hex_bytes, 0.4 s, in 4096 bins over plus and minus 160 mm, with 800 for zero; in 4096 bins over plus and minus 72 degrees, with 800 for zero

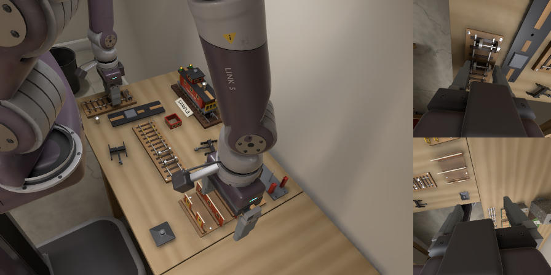R 83 506 279, 0 100 0, 53 0 -85, 94. L -246 722 804, 0 100 1, 54 1 -84, 53. Base. Camera 1563, 7 75 66, 100 -10 0

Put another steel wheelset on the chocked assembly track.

8008008008008008000007FD8028088017FE809FFE800800800
